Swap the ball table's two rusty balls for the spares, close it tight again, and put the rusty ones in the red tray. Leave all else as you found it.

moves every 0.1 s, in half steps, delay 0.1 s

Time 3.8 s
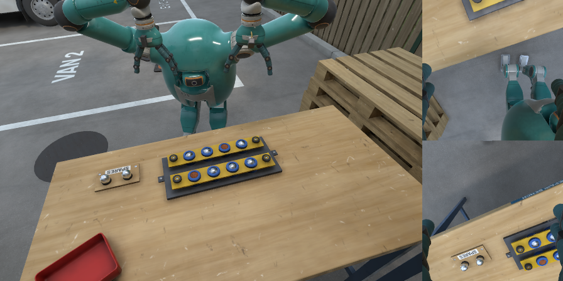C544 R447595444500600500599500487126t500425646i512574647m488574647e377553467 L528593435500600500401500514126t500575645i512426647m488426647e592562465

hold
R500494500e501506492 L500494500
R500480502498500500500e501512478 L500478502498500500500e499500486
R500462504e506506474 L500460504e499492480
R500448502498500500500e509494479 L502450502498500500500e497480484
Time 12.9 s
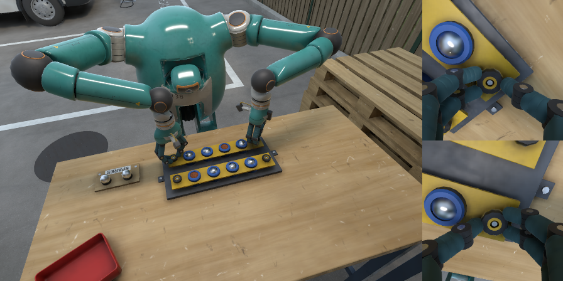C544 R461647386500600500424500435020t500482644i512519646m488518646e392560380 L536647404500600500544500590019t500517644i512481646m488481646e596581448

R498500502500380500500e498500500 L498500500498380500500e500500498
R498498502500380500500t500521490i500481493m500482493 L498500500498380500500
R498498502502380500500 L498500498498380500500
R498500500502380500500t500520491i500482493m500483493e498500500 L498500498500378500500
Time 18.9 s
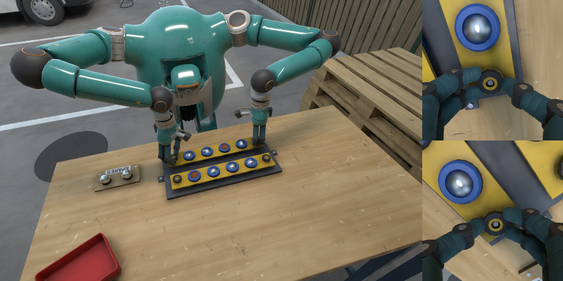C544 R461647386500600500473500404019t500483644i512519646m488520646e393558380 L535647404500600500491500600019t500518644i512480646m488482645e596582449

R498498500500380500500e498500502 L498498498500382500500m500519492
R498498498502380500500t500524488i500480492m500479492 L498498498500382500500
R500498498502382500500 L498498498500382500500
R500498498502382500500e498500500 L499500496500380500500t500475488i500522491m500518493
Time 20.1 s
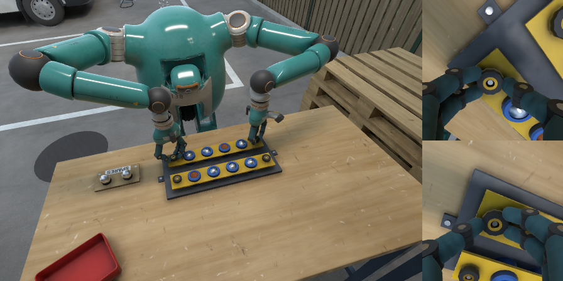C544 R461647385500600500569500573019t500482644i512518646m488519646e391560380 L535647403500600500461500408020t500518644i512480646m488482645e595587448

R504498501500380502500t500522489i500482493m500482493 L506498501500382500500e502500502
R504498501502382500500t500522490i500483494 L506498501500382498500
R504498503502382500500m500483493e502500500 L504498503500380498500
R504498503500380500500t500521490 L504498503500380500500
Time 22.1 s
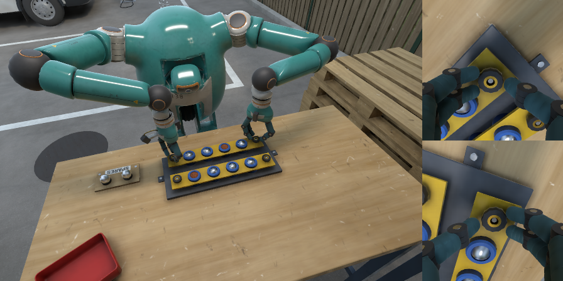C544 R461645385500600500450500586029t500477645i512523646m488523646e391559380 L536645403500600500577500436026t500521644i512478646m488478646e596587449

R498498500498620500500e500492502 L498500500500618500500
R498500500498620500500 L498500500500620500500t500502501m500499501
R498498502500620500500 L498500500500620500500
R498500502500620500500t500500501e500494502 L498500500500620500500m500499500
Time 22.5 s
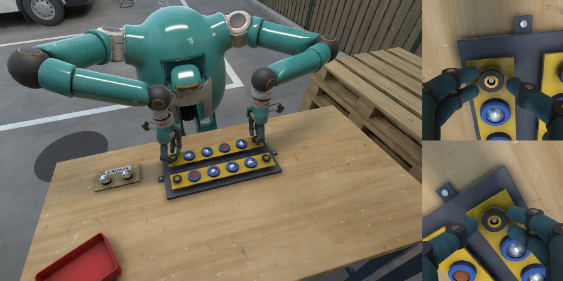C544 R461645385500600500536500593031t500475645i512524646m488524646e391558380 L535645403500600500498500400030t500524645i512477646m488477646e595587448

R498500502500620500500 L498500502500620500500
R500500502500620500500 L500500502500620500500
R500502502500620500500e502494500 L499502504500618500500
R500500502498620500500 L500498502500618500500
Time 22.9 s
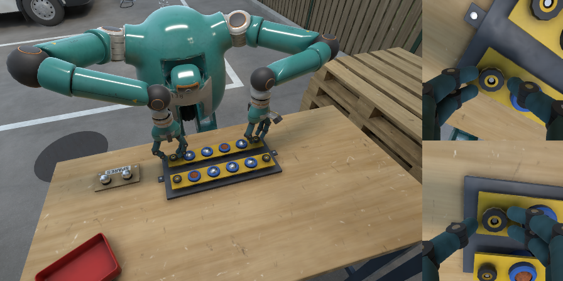C544 R461645385500600500595500530031t500475646i512524646m488524646e391558380 L535645403500600500421500439031t500525646i512477646m488476646e595586448

R502498502498620500500 L500498502500620500500
R502500502500620500500e504494501 L500500502500620500500e502488500
R502500502500620500500 L500500502500620500500
R502500502500620500500 L502500502500618500500
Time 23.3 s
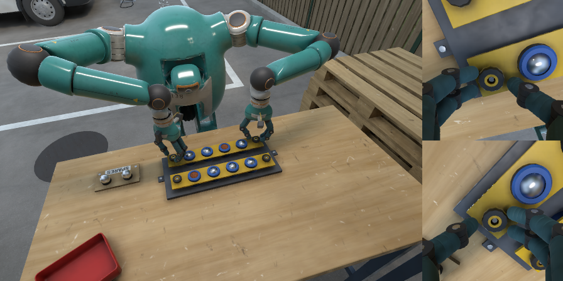C544 R461645386500600500583500444031t500475646i512524646m488524646e392557381 L535645403500600500403500523031t500525646i512477646m488476646e595584448

R502502502500622500500e504494501 L502502502502618500500
R502504500498620500500 L502504502502620500500
R502506498498618500500t500505500i500496500m500497500 L502506500500620500500t500496500i500503500m500503500
R502508500500616500500i500495500m500496500e505500497 L502508500500614500500t500495500i500504500m500504500
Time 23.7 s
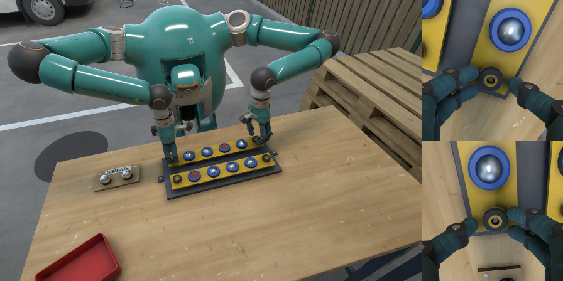C544 R461645386500600500508500400031t500475646i512524646m488524646e393555381 L535645404500600500456500590031t500525646i512477646m488476646e596583449

R502506498500604500500t500505499e506496499 L502506500500602500500t500495500m500504500
R502504500500564500500t500503500i500501500m500496500 L502504500500564500500i500499500m500504500
R500500500498524500500t500506498i500496499m500497499 L500500500500524500500t500493497i500505498m500505498
Rt500515494i500488496m500489496 Lt500482492i500514495m500512495
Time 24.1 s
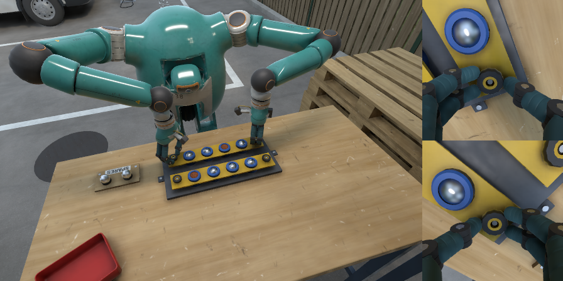C544 R462647386500600500442500419024t500480646i512521647m488521646e394555380 L536646404500600500524500597025t500520646i512478647m488480646e596582449

Rt500523489i500481493m500483493 Lt500481491i500517494m500513495
R500500500500492500500t500521490m500484494 L498500500500492500500t500478490i500519494m500517494
R498498500500450500500i500483494 L498498502500450500500t500478490i500519493
R498498502500406500500t500521491 L498498502500406500500t500480491i500517494m500514495
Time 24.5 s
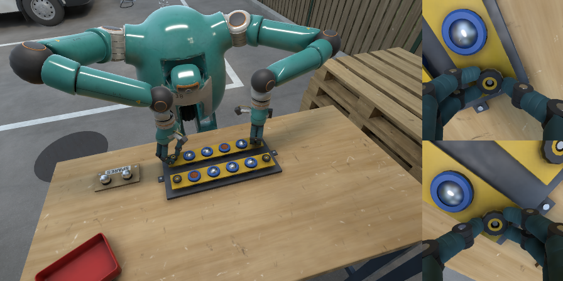C544 R462647386500600500442500419020t500482645i512519646m488519645e394556380 L536647404500600500524500597020t500518644i512479646m488481645e596583449

R498498502502384500500m500484495e496502499 L496498499500386500500i500518494m500515495e500500498
R498498500502382500500t500521490 L496498499500382500500i500517494m500514495
R498498500500382500500t500522490i500482493m500483494 L498498498500382500500
R498498500500380500500t500521490m500484494e496500501 L498498498498382500500
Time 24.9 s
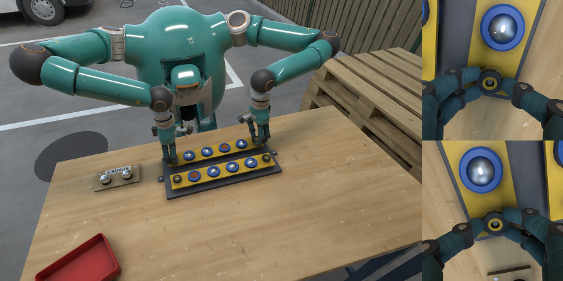C544 R461647386500600500516500401020t500482645i512519646m488519646e393557380 L535647404500600500449500586020t500518644i512479646m488482645e596583448

R498498498502380500500t500520491i500483494m500485494 L498498498498380500500
R498498498502380500500t500519492i500484494m500485495 L501498496500380500500t500479490i500519493m500515494
R498498498500380500500m500486495e498500500 L501498496500382500500t500480491i500518494m500515495
R500500498500380500500t500519492 L503498496500382500500t500482492i500516495m500513496
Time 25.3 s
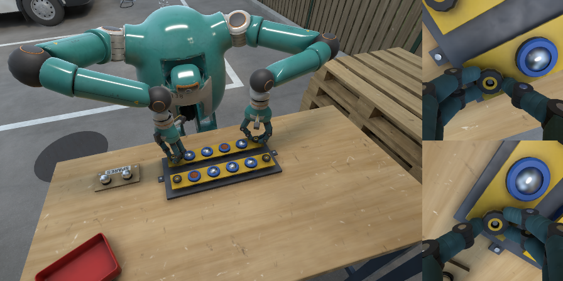C544 R461647386500600500587500450020t500482645i512519646m488519646e392558380 L535647404500600500401500515020t500518644i512480646m488482645e595585448

R500500498502382500500 L503498496500380500500t500479490i500518493m500515494e500500500
R500498498502382500500 L505498497500380500500t500476488i500520492m500517493
R502498498500380500500t500518492i500486495m500487495e502500500 L504500499500382500500m500518493
R502500498500380502500 L504500499500382500500
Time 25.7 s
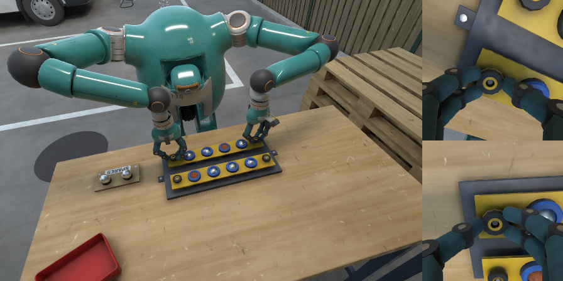C544 R460647385501600500593499536020t500482645i512519646m488519646e391558380 L535646403500600500426500433020t500518644i512480646m488482646e595586448

R502498500500380502500 L504498501500382498500i500519493m500517493
R502498500500380500500e500502500 L506498501500380498500
R502500500500382500500 L506498501500380500500
R502498500500380500500 L504498503500382500500
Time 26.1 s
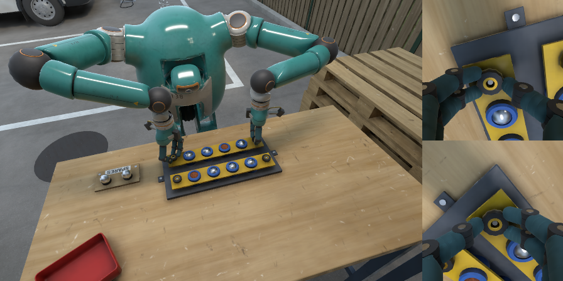C544 R461647385500600500531500595020t500482645i512519646m488519646e392559380 L535646403500600500504500400020t500518644i512481646m488482646e595588448

R502498502502380500500e502500498 L504498503500382500500t500477489i500518493
R502500502502380500500 L503498505500380500500e502502502
R502498502500382500500 L503498505500382500500
R501498504500380500500t500514495i500489497m500490497 L503498505500382500500t500483492i500514495m500513495
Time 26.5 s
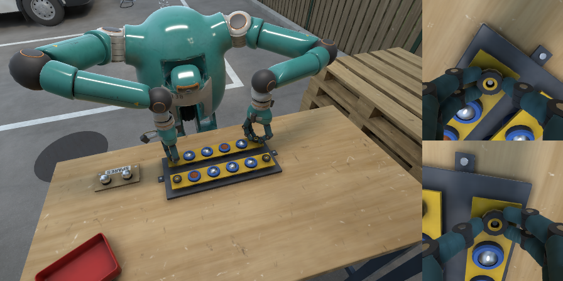C544 R461647385500600501445500584020t500482645i512519646m488519646e392559380 L536646403500600500580500440020t500518644i512481646m488482646e595590449

R501498504500380500500t500505498i500496499m500496499e502502500 L501498504500382500500t500494498i500505499m500504499
R499498504500388500500t500499500i500501500m500501500 L501498504500388498500t500501500i500499500m500499500
R500500502500430500500t500498500i500502500m500502500 L499500504500430500500t500502500i500498500m500498500
Rt500497500i500503500m500503500 L500500502500474500500t500503500i500498500m500498500
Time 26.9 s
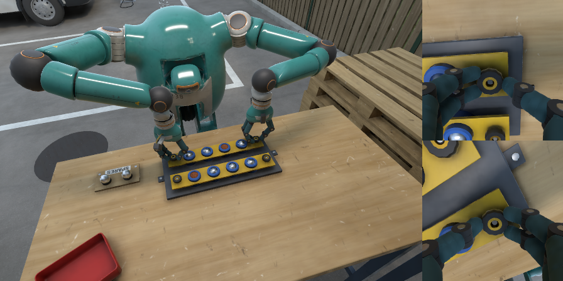C544 R462646385500600500401500512022t500481645i512520646m488520646e392560380 L536646403500600500598500522022t500519645i512479646m488480646e595591450

R500500500500496500500m500503500
Li500499500
Rt500498500m500501500
R500498500500508500500t500498500i500501500 L500500500500510500500
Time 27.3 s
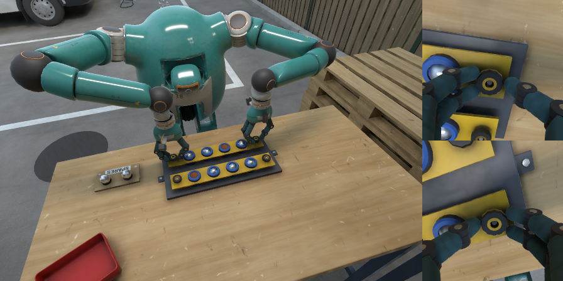C544 R462647385500600500400500501028t500478645i512523647m488523646e392561380 L536646404500600500594500533027t500522645i512477646m488478646e595592450

R500496500500550500500t500498500 L500496500500550500500i500501500
R500492498500596500500i500501500m500501500e502488502 L500492498500594500500
R498492498498616500500t500499500e502486502 L498492498500614500500
R498492498498618500500m500501501e500490502 L500494498500618500500
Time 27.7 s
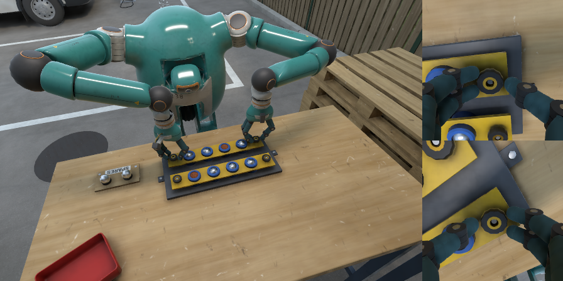C544 R462646385500600501407500537030t500476645i512523647m488523646e392560380 L536645403500600500600500497027t500522645i512478646m488478646e595591450

R498496500500620500500e500494502 L498496498502620500500t500502500i500499500m500499500
R498498500500620500500 L498498498500620500500
R498500500500620500500 L498500498500620500500t500502500i500498500
R498502500500622500500e502494500 L498500500500620500500m500499500
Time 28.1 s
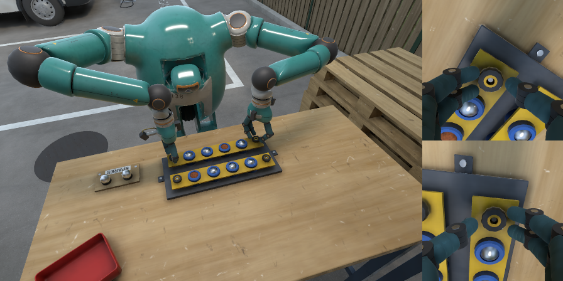C544 R461645385500600500470500595032t500475645i512524647m488524647e392558380 L536644403500600500561500421029t500523645i512478646m488477646e595588449

R498498500500620500500 L496498499500620500500t500501500
R498498502500620500500 L498500500500620500500
R498500502498620500500e502494502 L498500502500620500500e500488498
R498500502498620500500 L498500502500620500500
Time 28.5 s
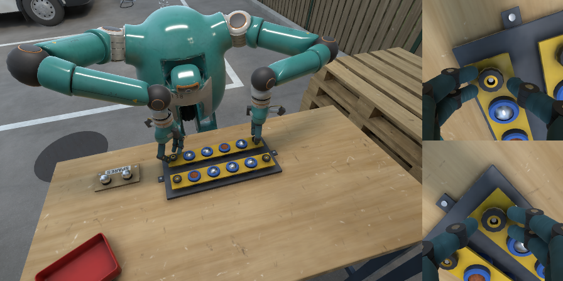C544 R461645385500600500556500583032t500475645i512524647m488524647e391557381 L535645403500600500476500403031t500524645i512476646m488476646e595588448

R500500502500620500500 L498500502500620500500
R500500502500620500500e504494501 L500500502500618500500
R500500502500620500500 L500500502500618500500
R502500502500622500500e504490501 L500500502500620500500
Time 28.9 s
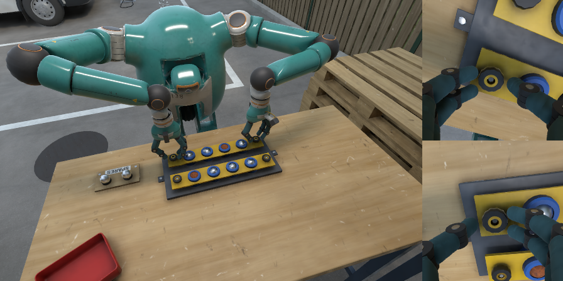C544 R460645385500600500600500508032t500475645i512524647m488524647e392556381 L535645403500600500410500457031t500525645i512476646m488476646e595586448

R502500502500620500500 L500500502500620500500
R502498500498620500500 L502498502500620500500
R502500502498620500500e504492501 L502498502500620500500
R502502502500620500500 L502502502500620500500
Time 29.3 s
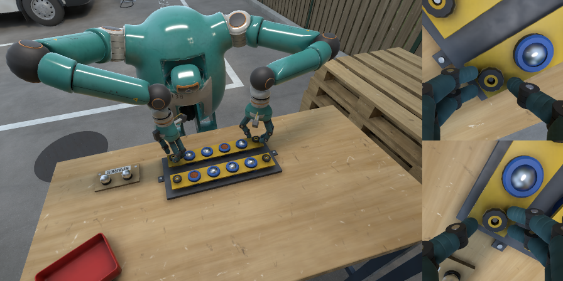C544 R461645386500600500568500427032t500475645i512524647m488524647e393555381 L535644403500600500410500544031t500525645i512476646m488476646e595585448

R502504500500620500500 L502504502500620500500
R502506498498620500500t500504500i500496500m500495500e506496499 L502508500500618500500t500497500i500503500m500503500e500492500
R502508498498616500500t500505500i500495500m500494500 L502508500502614500500i500504500m500504500
R502506500500604500500i500495500m500494500 L502506500502604500500t500496500m500504500
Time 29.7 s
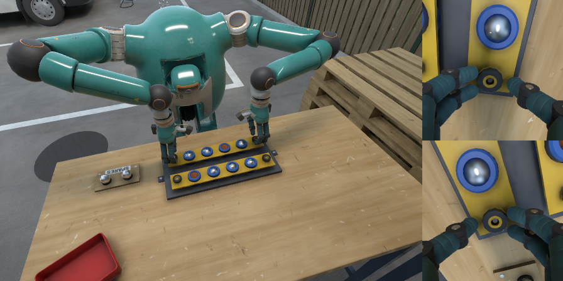C544 R461646386500600500486500401030t500476645i512523647m488523647e394554381 L535645404500600500477500597031t500524645i512477646m488477646e596583449

R502504500500564500500t500502499i500498499m500497499 L502504500500564500500t500497500i500504500m500504500
R500502500500524500500t500513495i500490496m500489496 L500502500500524500500i500502500m500502500
Rt500522489i500483493m500481492 Lt500487495i500511496m500510496
R500500502t500523489i500482493m500480492 Lt500475488i500521492m500520492
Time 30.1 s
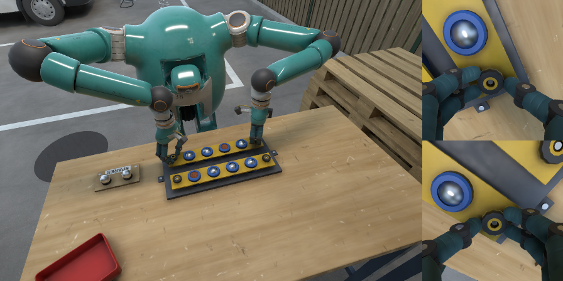C544 R461646386500600500440500420022t500480645i512519646m488520647e395554381 L536646404500600500527500596024t500521645i512479647m488480646e596583449

R500500502500492500500t500524489i500481493m500479492e502494502 L500500502500492500500t500471484i500525489m500524489
R500498502500450500500t500524489i500480493e500494502 L500498502500450500500t500473485m500523490
R498498502500406500500t500525488i500480492m500478491 L498498502500406500500t500473486i500524490m500523490
R498498502500384500500t500524488m500479491 L498498500500386500500
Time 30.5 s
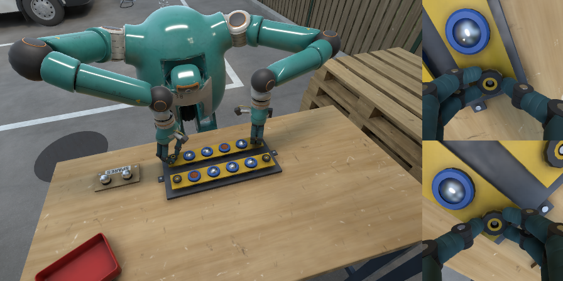C544 R461647386500600500453500412019t500482644i512518646m488518646e395554381 L535646404500600500512500599019t500517644i512481646m488482645e596583449

R498498502502380500500t500523489i500481493m500479492e494502501 L498498500500382500500
R498498500502382500500 L498498500500380500500t500474487m500523491
R498498500502382500500 L498498498500380500500
R498500500500380500500t500522490i500482493m500481492e494502499 L498498498500382500500
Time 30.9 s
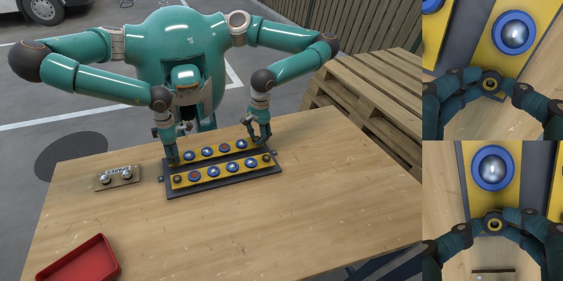C544 R461646386500600500537500407019t500482644i512518646m488518646e394555381 L535646404499600500432500573019t500518644i512481646m488482645e596585449

R498500500500380500500 L500498498500382498500i500522491m500522491e499502496
R498498498502380500500 L500498498500382500500
R498498498502382500500t500521491i500483494 L500498498500380500500t500475488i500521492m500520492
R500500498500382500500m500482493e500502500 L502498498500380500500t500476488
